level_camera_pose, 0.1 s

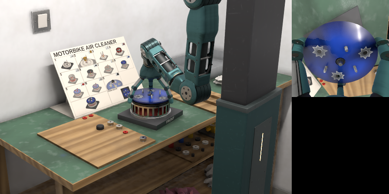R 19 651 1701, 0 100 0, -2 0 -100, 148, tips 0 -94 146, 83 48 145, -84 48 144. Base. Camera 1541, 0 36 93, 100 0 0
R505663675500600500498500400148t500500500i500500500m500500500 B500500500

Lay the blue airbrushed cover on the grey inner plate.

R505662675500600500498500400148t500498499i501501499m500501499
